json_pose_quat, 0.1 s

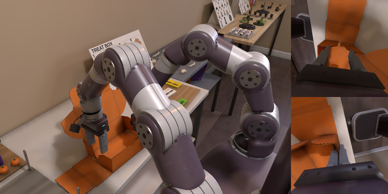R 417 -65 842, 0 0 -100, -100 -2 0, 7. L 484 106 892, -8 0 -100, 100 4 -8, 60. Base. Camera -73 502 1526, 55 -64 -53, -74 -67 4
{"right": {"position": [0.417, -0.065, 0.842], "rotation": [0.002, 0.713, -0.701, 0.000], "gripper": 0.007}, "left": {"position": [0.484, 0.106, 0.892], "rotation": [0.028, -0.693, -0.720, 0.029], "gripper": 0.060}, "base": [0.000, 0.000, 0.000]}

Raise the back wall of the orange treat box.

{"right": {"position": [0.418, -0.065, 0.837], "rotation": [0.002, 0.704, -0.710, 0.001], "gripper": 0.000}, "left": {"position": [0.472, 0.106, 0.883], "rotation": [0.017, -0.694, -0.720, 0.018]}}
